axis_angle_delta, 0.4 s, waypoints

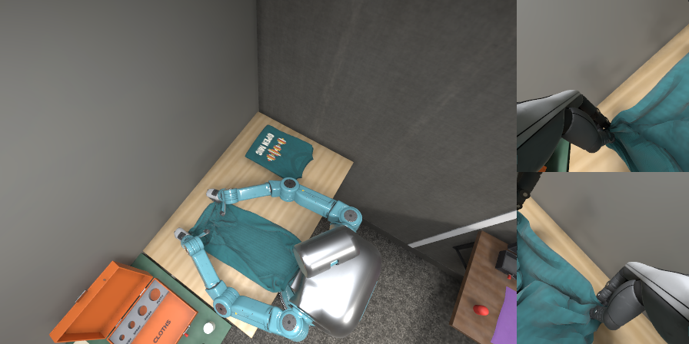R 743 -25 66, 8 0 -100, 99 8 8, 0, tips 15 27 124, 20 42 123, 5 43 124. L 744 215 67, 8 1 -100, -100 -4 -8, 0, tips 15 -34 124, 21 -49 125, 4 -47 125. Base. Camera 279 205 1385, 25 -34 -91, -83 -55 -2

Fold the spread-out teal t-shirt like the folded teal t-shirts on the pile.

right position: -1.3 -0.1 4.9; rotation: 0.09 -0.93 -0.36 5.1; gripper: 0.0; thumb: 0.5 4.1 -1.9; index: -0.3 -2.2 -1.4; middle: 0.1 -1.0 -0.7
left position: -1.9 -0.1 4.8; rotation: -0.01 -1.00 0.00 4.8; thumb: 0.6 -4.2 -2.2; index: -0.4 2.8 -1.6; middle: 0.2 1.4 -0.9
base: 0.0 0.0 0.0
